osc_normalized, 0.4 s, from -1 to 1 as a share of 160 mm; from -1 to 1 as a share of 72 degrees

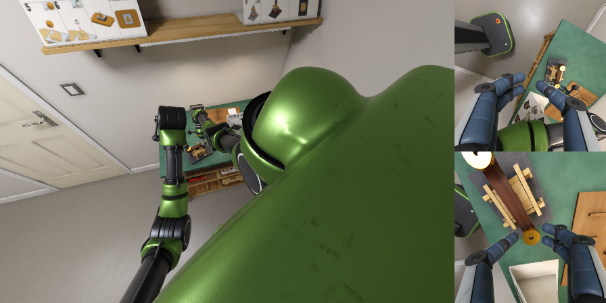R 581 -465 961, 6 -5 -100, 74 -67 7, 38, tips 0 -28 145, 12 27 147, -12 26 147. L 467 -248 1258, -1 0 -100, 94 -33 -1, 16, tips 0 17 146, 12 -16 146, -12 -16 147. Base. Head -54 57. Camera 77 -60 1814, 32 -43 -84, -81 -59 0

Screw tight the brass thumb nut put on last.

[-0.007, -0.009, -0.001, 0.004, -0.003, 0.497, 0.41, 0.000, 0.000, 0.000, 0.000, 0.000, 0.000, 0.000, 0.000, 0.000, 0.000, 0.000, 0.000, 0.000, 0.000, 0.000, 0.73, 0.000, 0.000, 0.000, 0.000, 0.000, 0.000, 0.000, 0.000, 0.000, 0.000, 0.000, 0.000, 0.000, 0.000]
